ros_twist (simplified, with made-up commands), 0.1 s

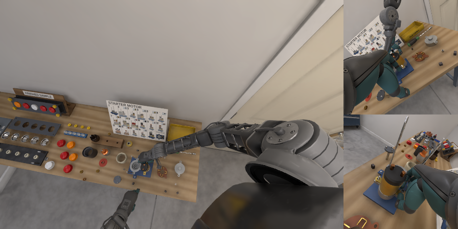R 391 -5 66, -10 12 -99, 77 63 0, 6, tips 17 32 106, 20 62 108, 6 44 74, -10 41 66. L 280 160 173, 0 0 -100, -46 89 0, 36, tips 15 -12 124, 16 -82 126, 6 -43 74, -10 -40 66. Base. Camera 200 -46 1027, 28 -32 -90, -75 -66 0

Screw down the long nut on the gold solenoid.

right_twist: {linear: {x: 0.000, y: 0.000, z: 0.000}, angular: {x: 0.00, y: 0.00, z: 0.00}}
right_gripper: {position: 0.002}
right_thumb: {thumb_x: -0.026, thumb_y: 0.008, thumb_z: -0.001}
right_index: {index_x: 0.016, index_y: -0.015, index_z: 0.001}
right_middle: {middle_x: 0.000, middle_y: 0.000, middle_z: 0.000}
right_ring: {ring_x: 0.000, ring_y: 0.000, ring_z: 0.000}
left_twist: {linear: {x: 0.000, y: 0.000, z: 0.000}, angular: {x: 0.00, y: 0.00, z: 0.00}}
left_gripper: {position: 0.036}
left_thumb: {thumb_x: 0.000, thumb_y: 0.000, thumb_z: 0.000}
left_index: {index_x: 0.000, index_y: 0.000, index_z: 0.000}
left_middle: {middle_x: 0.000, middle_y: 0.000, middle_z: 0.000}
left_ring: {ring_x: 0.000, ring_y: 0.000, ring_z: 0.000}
cmd_vel: {linear: {x: 0.000, y: 0.000}, angular: {z: 0.00}}
